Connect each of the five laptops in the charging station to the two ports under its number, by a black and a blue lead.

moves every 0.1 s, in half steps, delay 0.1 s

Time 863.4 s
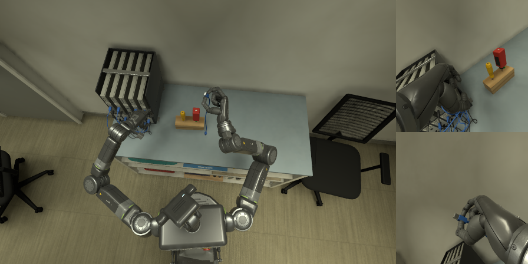C569 R506686360419495559557464574003t518533606i519558608m506545563r490543556l478542551e583757318 L434770368529594520469529409018t517476606i517430608m507456574r490460566l479461559e373776285

hold
hold
hold
hold
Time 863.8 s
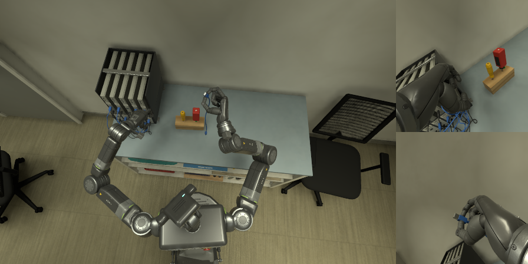C569 R506686360419495559556464575003t518533606i519558608m506545563r490543556l478542551e583757317 L434770368529594520469529409018t517476606i517430608m507456574r490460566l479461559e373776285

L504496497
hold
hold
hold
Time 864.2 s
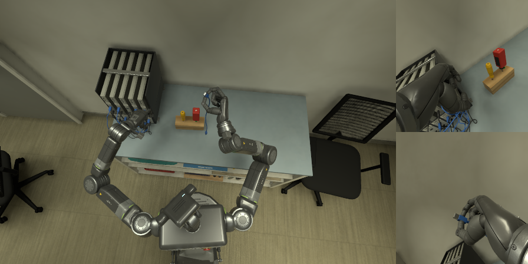C569 R507686360419495559556464575003t518533606i519558608m506545563r490543556l478542551e583757317 L434770368529593520469529409018t517476606i517430608m507456574r490460566l479461559e373776285

hold
hold
L503498499
L517502502505504507500
L549510506515514519500
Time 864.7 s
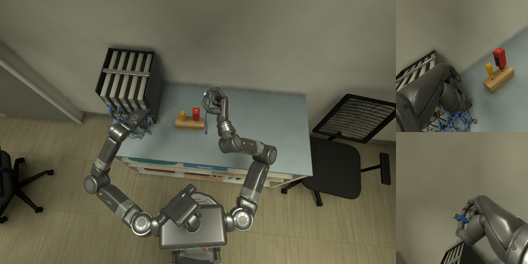C569 R506686360419495559556464575003t518533606i519558608m506545563r490543556l478542551e583757317 L435770369528594520468529410018t517476606i517430608m507456574r490460566l479461559e374776285

L595518510529530538500e531498539
L642526506547546557500e549492558
L682526495562560571500e565488569
L712524473576572579500e580486575
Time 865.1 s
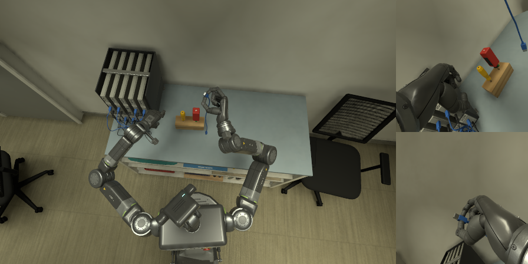C569 R507686360419495559556465575003t518533606i519558608m506545563r490543556l478542551e583757318 L462775371502589546430534437018t517476606i517430608m507456574r490460566l479461559e382775295

L725516448586580577500e588480572
L720514420587582571500e588480565
L694512404582578559500e583480553
L657510400569566546500e570482539
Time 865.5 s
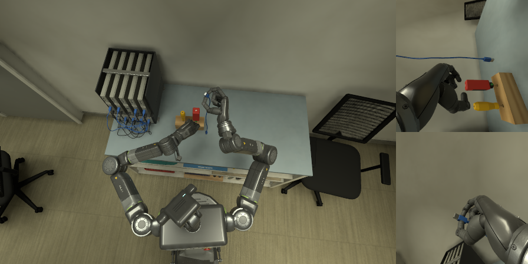C569 R507686360419495559557465575003t518533606i519558608m506545563r490543556l478542551e583757318 L498777360502556583402516491018t517476606i517430608m507456574r490460566l479461559e399771308

L607508419549548531500e548486525
L559504450529530518500
L521502477
hold
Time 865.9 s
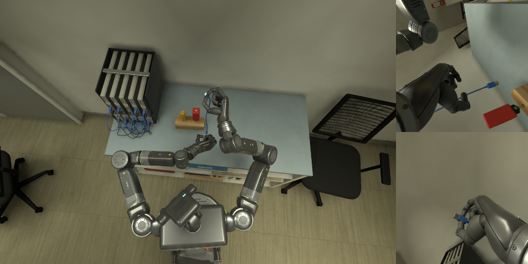C569 R507686360419495559556465575003t518533606i519558608m506545563r490543556l478542551e583757318 L513777349515536592401499517018t517476606i517430608m507456574r490460566l479461559e406769311

Rt501503499
hold
hold
hold
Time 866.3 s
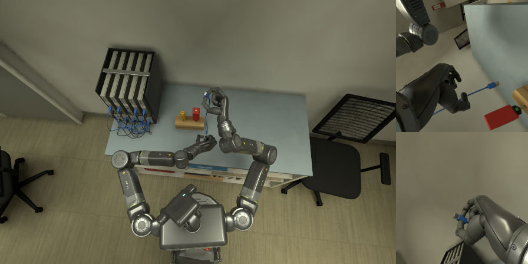C569 R507686360419495559556465575003t518533607i519558608m506545563r490543556l478542551e583757318 L513777349515537592401500517018t517476606i517430608m507456574r490460566l479461559e405769311

L498498499
L496498500
hold
hold
hold
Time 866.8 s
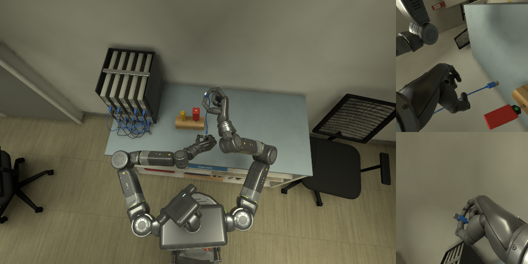C569 R507686360419495559556465575003t519533607i519558608m506545563r490543556l478542551e583757318 L513777350515537592401500516018t517476606i517430608m507456574r490460566l479461559e405769311

L498518508500502500500
L498538521502506501500
L495562536502508501500
L493570542503510499500
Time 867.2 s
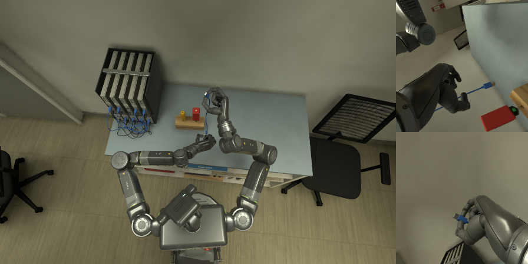C569 R507686360419495559556465575003t519533607i519558608m506545563r490543556l478542551e583757318 L512786354518536591402499520018t517476606i517430608m507456574r490460566l479461559e404773310

L493566539503510499500
L495552531503510499500
L496528516
L500512504500502500500
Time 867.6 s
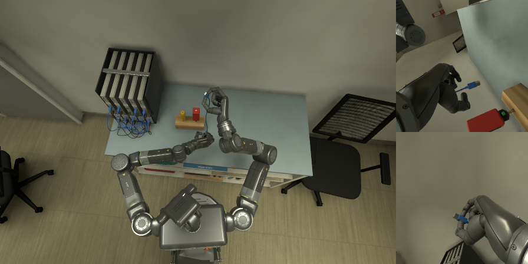C569 R507686360419495559556465575003t519533607i519558608m506545563r490543556l478542551e583757318 L512795360523535591403499525018t517476606i517430608m507456574r490460566l479461559e401780308

hold
R499498497 L501496498
hold
L502496505
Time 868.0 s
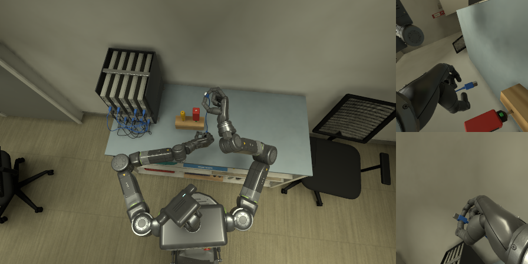C569 R507686360419495559556464575003t519533607i519558608m506545563r490543556l478542551e583757318 L512795360523535591403499525018t517476606i517430608m507456574r490460566l479461559e402780308

L507500517
L511500526
L513502527
L509500521
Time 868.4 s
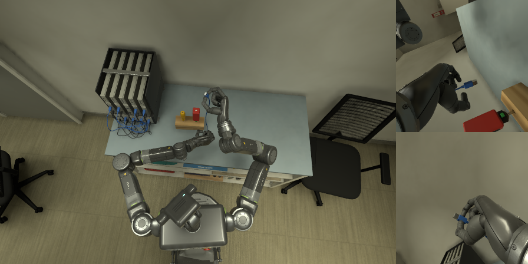C569 R507686360419495559556465575003t519533607i519558608m506545563r490543556l478542551e583757318 L514795365523535591403499525018t517476606i517430608m507456574r490460566l479461559e404779310

L506500510
hold
hold
hold
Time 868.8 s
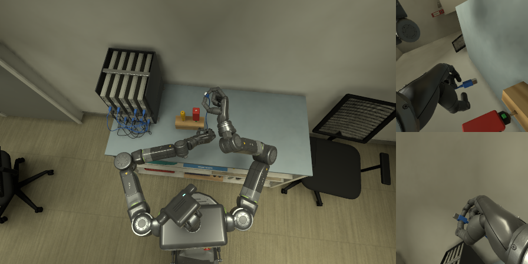C569 R507686360419495559556465575003t519533607i519558608m506545563r490543556l478542551e583757318 L514795366523535591403499525018t517476606i517430608m507456574r490460566l479461559e405779310

hold
hold
hold
hold
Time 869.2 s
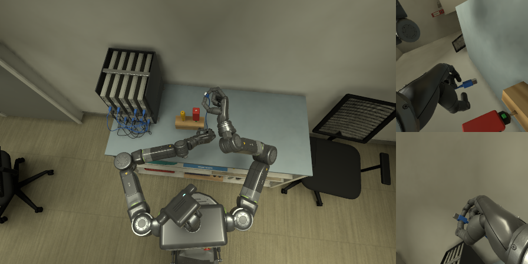C569 R507686360419495559556465575003t519533607i519558608m506545563r490543556l478542551e583757318 L514795366523535591403499525018t517476606i517430608m507456574r490460566l479461559e405779310

Lt500495500i500505500
hold
Li500505500
Li501505500
Lt500499500i501505500
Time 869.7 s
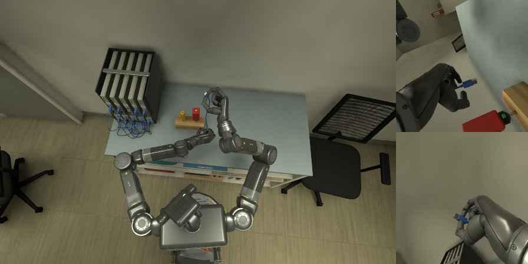C569 R507686360419495559556465575003t519533607i519558608m506545563r490543556l478542551e583757318 L514795366523535591403499525011t517472607i517435608m507456574r490460566l479461559e405779310

Lt501498500i501506500
Lt500497500i500506500
Lt500496500i500505500
Lt500496500i501506500
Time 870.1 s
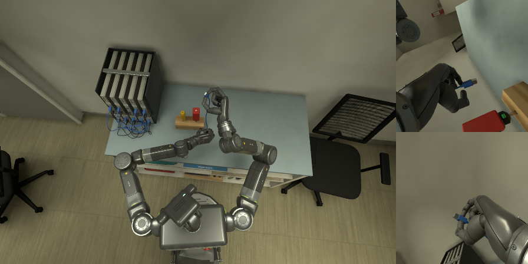C569 R507686360419495559556465575003t519533607i519558608m506545563r490543556l478542551e583757318 L514795366523535591403499525004t517469607i518443608m507456574r490460566l479461559e405779310

Lt500496500i501506500
Lt500496499i501505499
Lt500496500
Lt500498499i500504498
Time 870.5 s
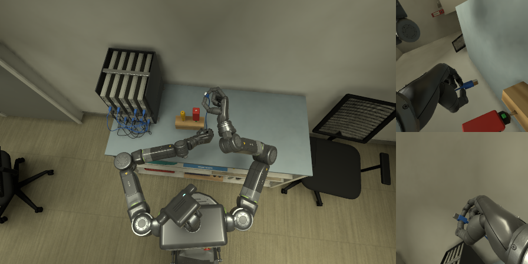C569 R507686360419495559556465575003t519533607i519558608m506545563r490543556l478542551e583757318 L514795366523535591403499525000t517465607i519447609m507456574r490460566l479461559e405779310

Lt501494496i501508495m500500497r500499498l500500498
Lt501489493i502512492r500500497
Rt501504498i500494497 Lt502488494i503512492m500500497l501500497
Lm500500497r500500497
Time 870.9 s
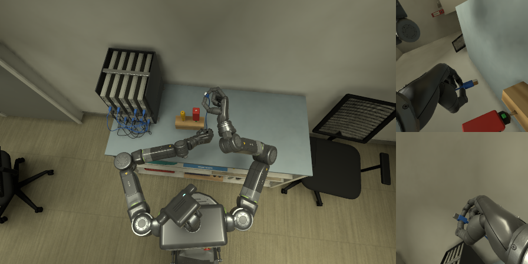C569 R507686360419495559556465575003t519533607i519558608m506545563r490543556l478542551e583757318 L514795366523535591403499525000t518464605i519449607m507456572r490460564l478461557e405779310

Lt501489495m500500497r500500497l501499498
Lm500500497l501499498
Lm500500497r500500497l500500498
Lm500500497l500500498
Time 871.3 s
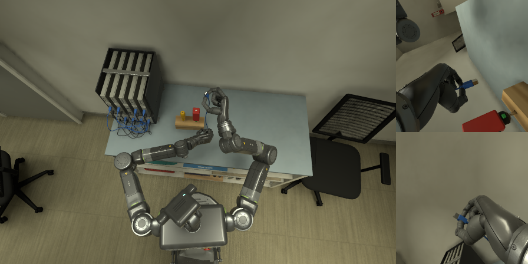C569 R507686360419495559556465575003t519533607i518558608m506545563r490543556l478542551e583757318 L514795366523535591403499525000t518463605i519449607m507456568r490460560l479460554e405779310

hold
Lm500500497r500499498l500499498
Lr500500498
Lt501495498i501504496m500500501r500500501l500500501
Lt500505501i499491500m500502504r500502503l501502503
Lt500511502i498482501m499500506r500500505l500501506
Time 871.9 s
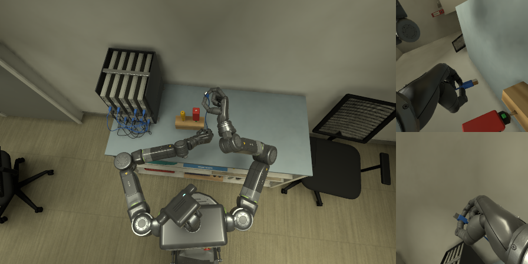C569 R507686360419495559556465575003t519533607i518558608m506545563r490543556l478542551e583757318 L514795366523535591403499525000t517464605i519447607m507457566r491460559l479460554e405779310

Lt499513501i497481500m499500505r500500504l500501503
Lt499510501i498487500m500499506l500500502
Lt499504500i499496500r500500502l500500502
Lt500501500m500500503r500500502
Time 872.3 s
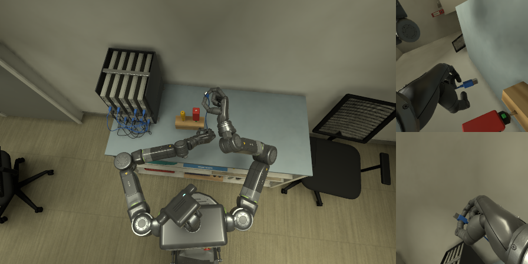C569 R507686360419495559556465575003t519533607i518558608m506545563r490543556l478542551e583757318 L514795366523535591403499525018t517476607i517429607m506457572r491460563l479461557e405779310

hold
Rt499504498 Lr499500502l500500501
hold
hold
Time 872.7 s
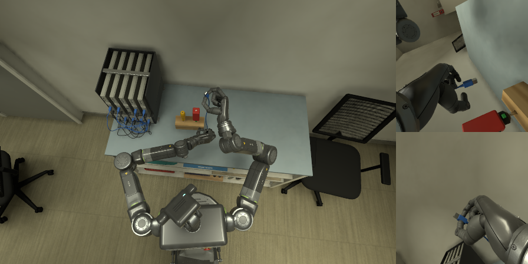C569 R507686360419495559556465575003t519533607i518558608m506545563r490543556l478542551e583757318 L514795366523535591403499525018t517476607i517430608m506457574r490460565l478461559e405779310

hold
L498498495
L497498489
L495498484
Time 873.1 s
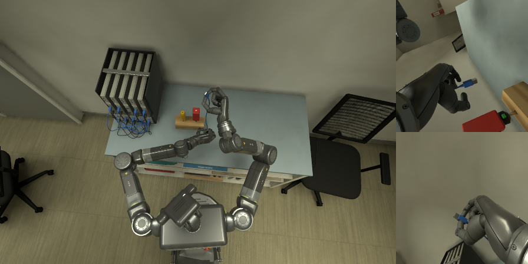C569 R507686360419495559556465575003t519533607i518558608m506545563r490543556l478542551e583757318 L514795366523535591403499525018t517476606i517430608m506457574r490460566l478461559e405779310

L494498481
L495498479
L495496479
L496496482
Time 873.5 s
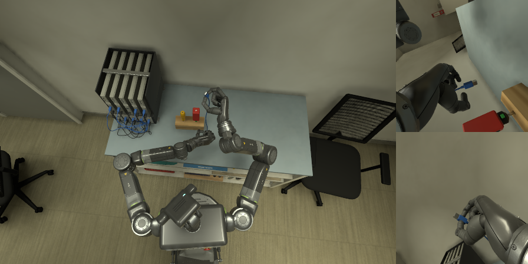C569 R507686360419495559556464575003t519533607i518558608m506545563r490543556l478542551e583757318 L513796362523536591403499525018t517476606i517430608m506457574r490460566l478461559e403780309

L496498486
L497498489
hold
hold
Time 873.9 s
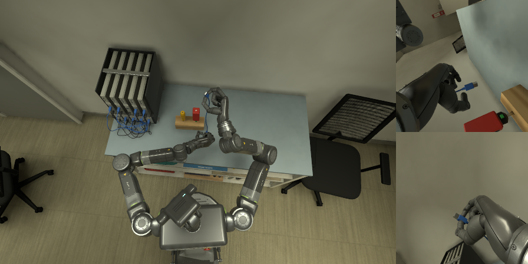C569 R507686360419495559556465575003t519533607i518558608m506545563r490543556l478542551e583757318 L513795360523535591403499525018t517476606i517430608m506457574r490460566l478461559e402781309

hold
L502498505504500497500
L502498513508500498500
L503498515509500496500
L502496513508500498500
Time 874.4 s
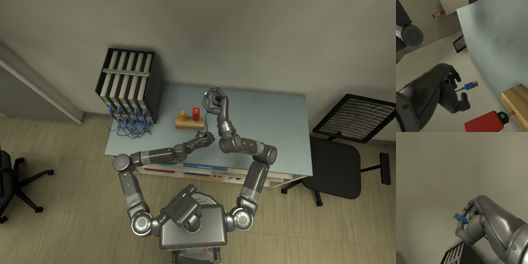C569 R507686360419495559556465575003t519533607i518558608m506545563r490543556l478542551e583757318 L513795362524532592403500525018t517476606i517430608m506457574r490460566l478461559e403783309

L501496507
L501496503503500499500
hold
L499498497
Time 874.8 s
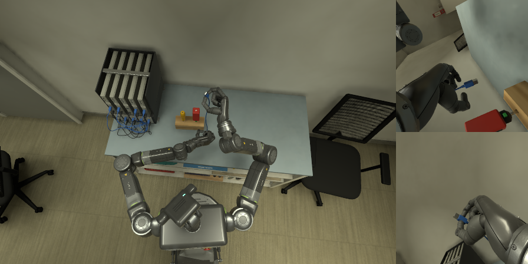C569 R507686360419495559556465575003t519533607i518558608m506545563r490543556l478542551e583757318 L514795364524530592403500525018t517476606i517430608m506457574r490460566l478461559e403784309

hold
hold
Rt498504498i501494496
Lt501495500i501505500
hold
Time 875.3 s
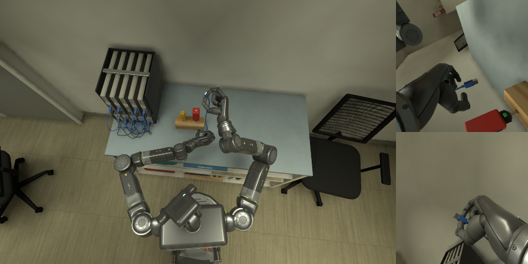C569 R507686360419495559556465575003t517533607i518558608m506545563r490543556l478542551e583757318 L513795363524530593403500525017t517476607i517431608m506457574r490460566l478461559e403784309

Lt500496500i500505500
Lt500498500i500505500
Li501505500
Lt500498500i501505500
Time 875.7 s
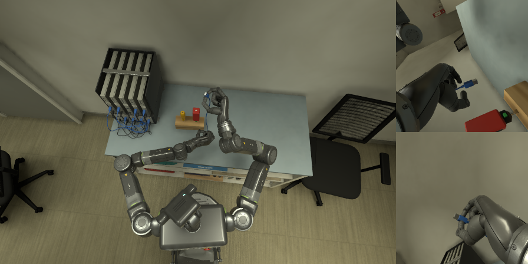C569 R507686360419495559556465575003t517533606i518558608m506545563r490543556l478542551e583757318 L513795363524530593403500525010t517471607i518436608m506457574r490460566l478461559e403784309

Lt500497500i501505500
Lt500496500i500505500
Lt500496500i500505500
Lt500496500i500505500
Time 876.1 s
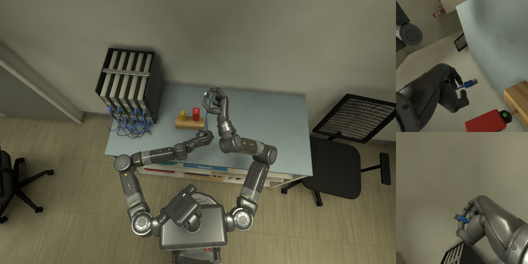C569 R507686360419495559556465575003t517533606i518558608m506545563r490543556l478542551e583757318 L513795363524530593403500525003t517468607i518442608m506457574r490460566l478461559e403784309

Lt500497500i501505500
Lt500497500i501505500
Lt500497499
Lt500496499i500502499
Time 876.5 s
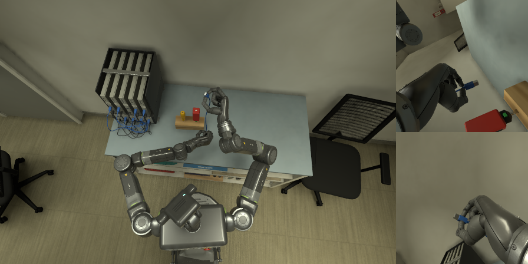C569 R507686360419495559556465575003t517533606i518558608m506545563r490543556l478542551e583757318 L513795363524530593403500525000t518464607i519448609m506457574r490460566l478461559e403784309

Lt500499498i500503497
Lt501495496i502508494m500500497r500499498l501500498
Lt501490494i502512492r500500497
Lt501489494i501511493m500500497l501500497
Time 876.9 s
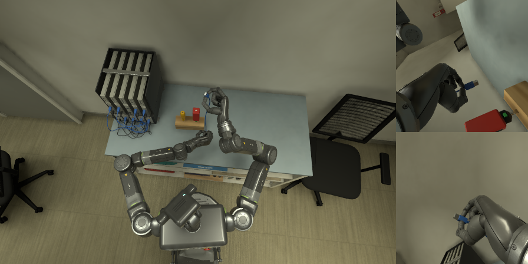C569 R507686360419495559556465575003t517533606i518558608m506545563r490543556l478542551e583757318 L513795363524530593403500525000t518462605i522452605m506457572r490460564l479461558e403784309

Lt501489495i499507496m500500497r500500497
Lm500500497r500500497l501500498
Li501508495m500500497r500500497l501500498
Lm500500497r500500497l500500498
